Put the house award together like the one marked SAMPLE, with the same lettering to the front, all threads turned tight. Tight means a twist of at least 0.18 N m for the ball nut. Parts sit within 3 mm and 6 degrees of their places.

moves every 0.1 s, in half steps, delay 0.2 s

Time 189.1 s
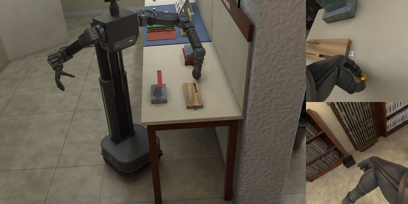C534 R357734667581547465448530420081t513490603i518589604m503590605r489590602l476588586e327736771 L565802780531588537557452567020t513481604i520448605m505449605r492466556l482467550e541711832

L500478500t500499501i501503501m500503501r500500502l500500501
Lt500498501i501503501m500503501
Lt500498501i501504500m500503501
Lt500496500i500505499m500505500
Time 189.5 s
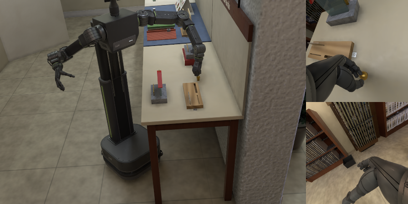C534 R357734668581547465448530420081t513490603i518589604m503590605r489590602l476588586e327736771 L565796780531588537557452567010t513475603i519453605m505451604r492466553l482467548e541708835

Lt500495500m500505500
Lt500499500i500497500m500496500
Lt500506500i500486501m500488500
Lt500513500i500484501m500482500
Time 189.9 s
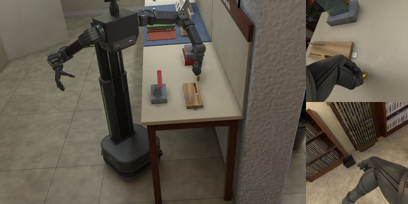C534 R357734667581547465448530420081t513490603i518589604m503590605r489590602l476588586e327736771 L565796780531588537557452567002t513472604i520457605m506456605r492466556l482467550e541708835

Lt500515500i500481500m500483500
hold
hold
hold
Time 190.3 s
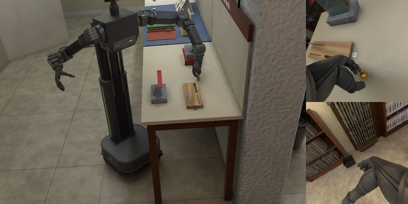C534 R357734667581547465448530420081t513490603i518589604m503590605r489590602l476588586e327736771 L565796780531588537557452567032t513483605i520439606m506438605r492466556l482467550e541708835

hold
L499500501
L500510503
L500524503
L500536503
